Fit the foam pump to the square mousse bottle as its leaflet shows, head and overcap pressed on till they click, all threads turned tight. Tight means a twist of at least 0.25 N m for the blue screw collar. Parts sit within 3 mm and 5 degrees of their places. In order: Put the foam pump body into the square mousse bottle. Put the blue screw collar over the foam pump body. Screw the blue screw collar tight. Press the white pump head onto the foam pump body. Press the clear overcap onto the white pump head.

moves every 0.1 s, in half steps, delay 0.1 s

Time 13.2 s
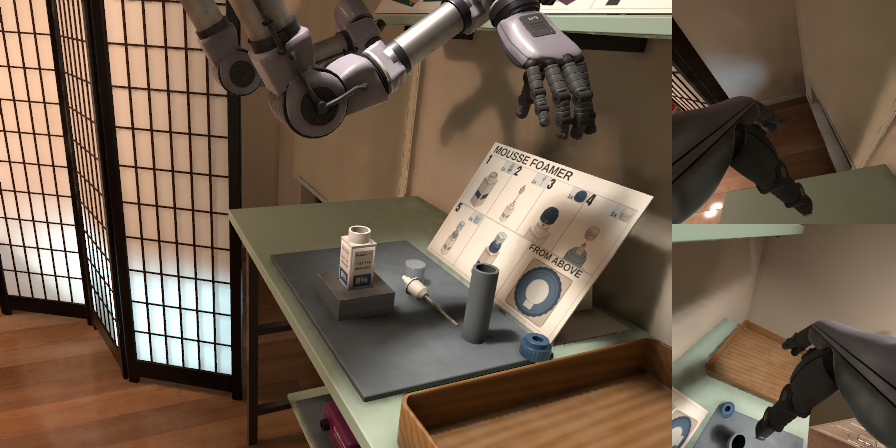C520 R572520431518598507532501405096t515488623i526605624m505606625r484606622l460602603e490520440 L511534613529594520555500417096t515512623i526395624m505394625r484394622l460398603e448521542

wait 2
Rr501490501l500498501
Rr504458494l505476507
Rr505437467l511447495
Rr503451447l512441467
Rr501480455l507464454
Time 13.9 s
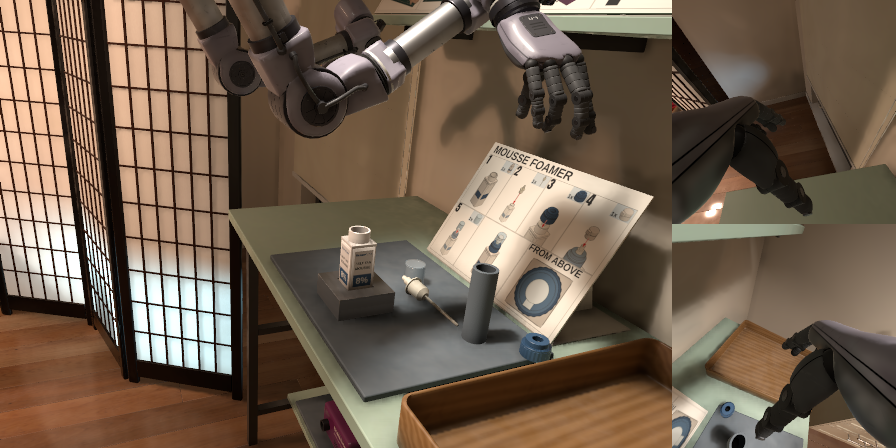C520 R572520431518598507532501405096t515488623i526605624m505606625r489548601l469559605e490520440 L511534613529594520555500417096t515512623i526395624m505394625r484394622l460398603e448521542

Rr500498478l501491467
Rr500500493l499502486
Rl500501494
Rr500500499 L484500493
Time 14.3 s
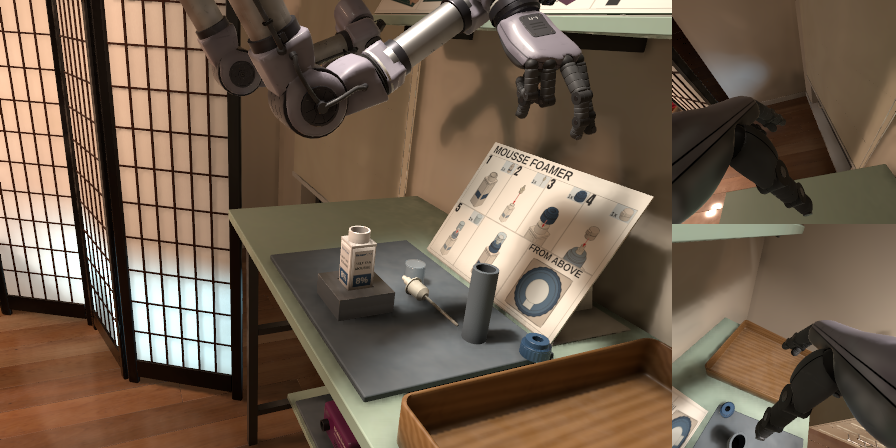C520 R572520431518598507532501405096t515488623i526605624m505606625r489540567l473538562e490520440 L511534613529594520555500417096t515512623i526395624m505394625r484394622l460398603e448521542

L461500484
L434502474
L414500467
L403500463
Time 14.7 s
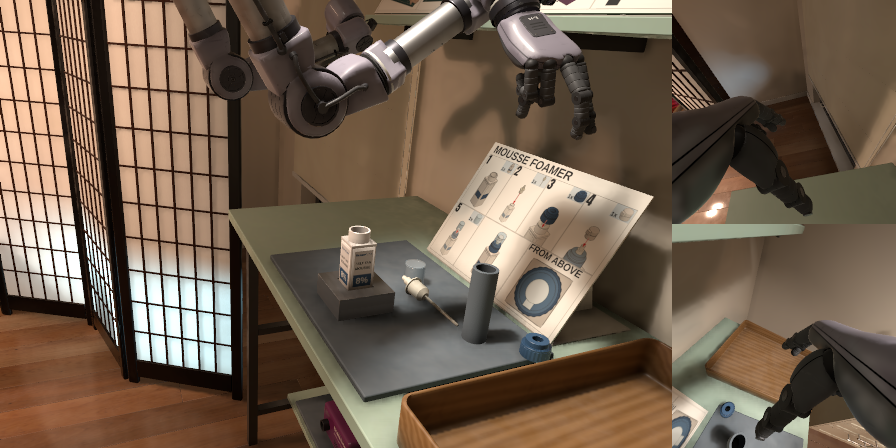C520 R572520431518598507532501405096t515488623i526605624m505606625r489540566l473538560e490520440 L504534610529594520555500417096t515512623i526395624m505394625r484394622l460398603e441524540

L401500461
L414500467
L434500472
L461500484
